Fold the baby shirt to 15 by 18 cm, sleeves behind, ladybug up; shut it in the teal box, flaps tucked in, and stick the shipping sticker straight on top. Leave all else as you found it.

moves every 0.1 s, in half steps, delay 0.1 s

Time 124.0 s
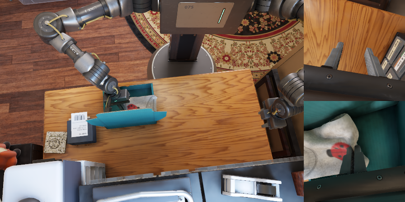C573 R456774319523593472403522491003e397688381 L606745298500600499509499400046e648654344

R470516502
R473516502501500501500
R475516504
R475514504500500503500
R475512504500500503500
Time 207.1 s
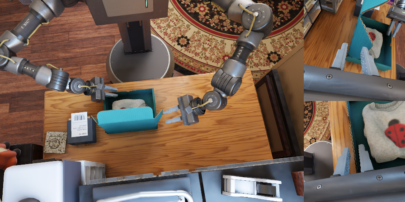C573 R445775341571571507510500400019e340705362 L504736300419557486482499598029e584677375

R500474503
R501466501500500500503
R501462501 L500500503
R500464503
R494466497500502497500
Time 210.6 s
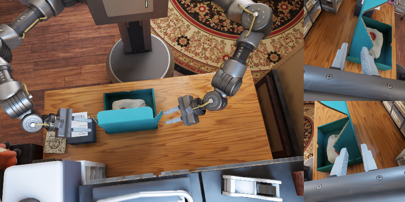C573 R427736293582558501501501400028e345689359 L504736299419557486482499598029e584677375

R510502515 L489500512
R513500515 L489498512
R516500515 L489500512
R517500514 L489500512e481506485
R517500511 L489500509e480506484
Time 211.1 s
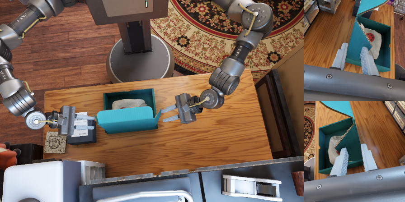C573 R430736296582558501501501400028e344689360 L501736302419558486482499598029e584677375

R517500511 L489500509e480506484
R517500511 L488502510e482512484
R516502509 L489502509
R513500507 L489502506
R512500505 L489502506
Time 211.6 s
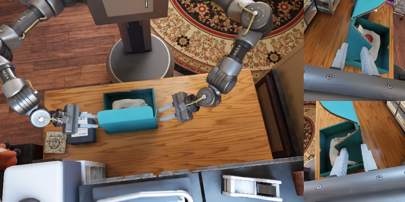C573 R434736297582558501501501400028e345690359 L498736303419558486482499598029e583676375

R510502504 L486502506
R507502504 L486502506
L487500505
L489500503
L490500502
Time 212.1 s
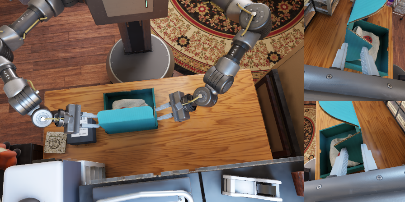C573 R435736297582558501501501400028e345690359 L495736303419558486482499598029e582676374

L492502503
hold
hold
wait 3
R504502504 L496500502
L493500502
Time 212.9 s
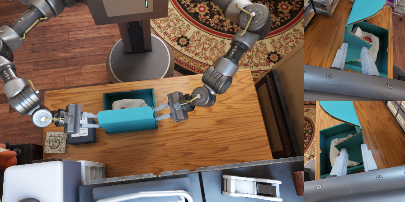C573 R435736297582558501501501400028e345690359 L494736303419558486482499598029e581676373

L492500503
R504500504
R506502505 L496502504
R506502505499500499500 L499502504497500500500
R503504508496500499500 L499504507494500500500
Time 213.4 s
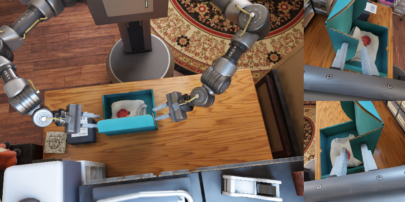C573 R436736297582558501501501400028e346690358 L493736303419558486482499598029e581676373

R500504514493500499500 L498504511492500500500
R499506521487500499500 L496506519487500499500
R501506525483500498500 L497506524483500498500
R501506528479500496500 L498506528480500498500
R498508531477500498500 L497508533477500498500
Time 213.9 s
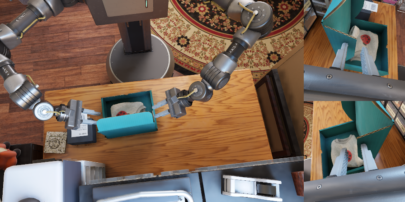C573 R436737301583556495501490400028e341692362 L492737307420557480482510598029e584676375

R497512533474500498500 L497512533474500498500
R498514534473498497500 L497514535472500498500
R500516535472498495500 L497514535472500498500
R500518535472500498500e482518516 L498518534472500498500e519538504
R497516533474500498500e488516513 L497518530473500497500e516542501
